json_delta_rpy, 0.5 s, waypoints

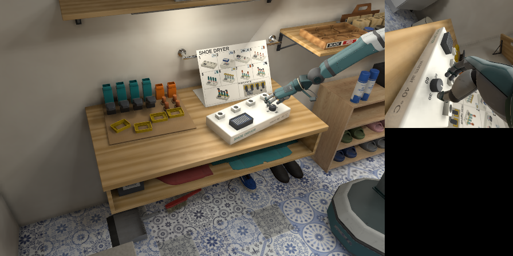R 662 -397 901, 8 -50 -86, 99 -5 12, 44, tips 15 17 125, 24 77 125, 7 76 125. Base. Camera 1520 644 1751, -30 -73 -62, -93 37 1

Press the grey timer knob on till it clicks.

{"arm": {"position": {"x": 7.1, "y": -4.9, "z": -0.5}, "rotation": {"roll": 10.7, "pitch": -0.3, "yaw": -9.0}, "thumb": {"thumb_x": 0.1, "thumb_y": 0.1, "thumb_z": 0.0}, "index": {"index_x": 0.2, "index_y": -0.2, "index_z": 0.0}, "middle": {"middle_x": 0.2, "middle_y": -0.1, "middle_z": 0.0}}, "base": {"forward": -0.1, "left": 0.0, "turn_left": 0.0}}
